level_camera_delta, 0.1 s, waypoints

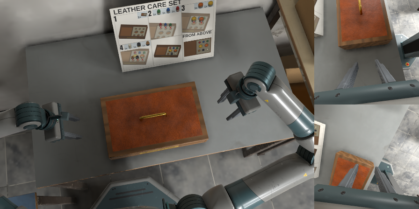R 254 1037 307, -14 99 -6, 40 0 -92, 58. L -297 1142 259, 33 94 7, 20 0 -98, 60. Base. Camera 1264, 1 95 30, 100 -1 0

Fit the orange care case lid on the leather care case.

R517497499500498499500 L499500500 B500500500
